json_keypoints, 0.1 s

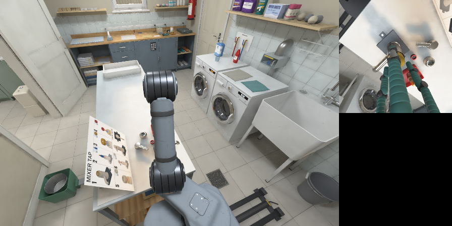R 480 15 1002, 0 0 -100, -3 100 0, 64. Base. Camera 18 140 1696, 68 -26 -69, -35 -94 0
{"arm": {"points": [479.1, 15.1, 1121.6, 480.9, -26.8, 1001.6, 478.2, 57.4, 1001.7]}, "base": [0.0, 0.0, 0.000]}

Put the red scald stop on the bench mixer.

{"arm": {"points": [479.2, 14.9, 1146.1, 481.3, -27.0, 1026.1, 478.4, 57.2, 1026.2]}, "base": [0.0, 0.1, 0.000]}
